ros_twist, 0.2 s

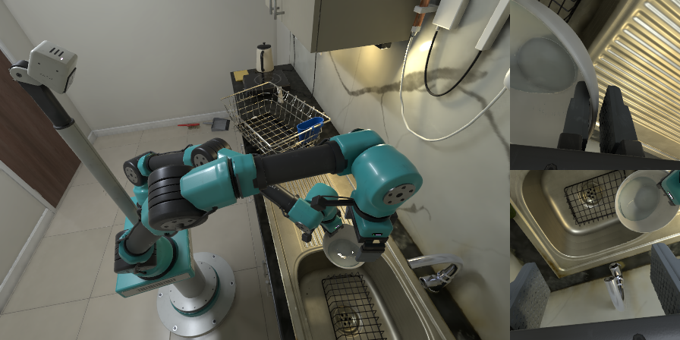R 626 -484 1242, 0 0 -100, 31 95 0, 94. L 687 -318 965, 27 -8 -96, -22 96 -14, 13. Camera 365 -696 1737, 13 70 -70, 96 -27 -8

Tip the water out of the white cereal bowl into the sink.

right_twist: {linear: {x: 0.000, y: 0.000, z: 0.000}, angular: {x: 0.00, y: 0.00, z: 0.00}}
right_gripper: {position: 0.094}
left_twist: {linear: {x: -0.005, y: -0.046, z: 0.037}, angular: {x: 0.43, y: -0.41, z: -0.11}}
left_gripper: {position: 0.000}
